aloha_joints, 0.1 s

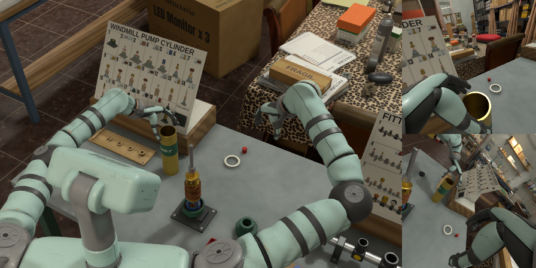R joints 83 84 -58 88 132 -79 7, 547 -329 322, 0 0 -100, 77 64 0, 60, tips 13 3 104, 20 76 105, 5 75 105. L joints 84 24 -55 40 121 -64 20, 658 -15 191, -28 -49 -83, -87 50 0, 74, tips 13 4 105, 20 -83 105, 6 -83 105. Torso joints 260. Base. Camera -414 -245 1214, 72 8 -69, 10 -100 -1
[1.466, 0.416, -0.959, 0.707, 2.119, -1.121, 0.346, 0.92, 0.013, 0.004, 0.105, 0.020, -0.083, 0.105, 0.006, -0.083, 0.105, 1.447, 1.465, -1.012, 1.535, 2.307, -1.385, 0.117, 0.75, 0.013, 0.003, 0.104, 0.020, 0.076, 0.105, 0.005, 0.075, 0.105, 0.260, 0.000, 0.000, 0.000]

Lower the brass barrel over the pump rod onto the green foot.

[1.446, 0.408, -0.956, 0.704, 2.106, -1.105, 0.327, 0.91, 0.013, 0.004, 0.105, 0.020, -0.083, 0.105, 0.006, -0.083, 0.105, 1.446, 1.466, -1.012, 1.536, 2.308, -1.385, 0.117, 0.75, 0.013, 0.003, 0.104, 0.020, 0.076, 0.105, 0.005, 0.075, 0.105, 0.260, 0.000, 0.000, 0.000]
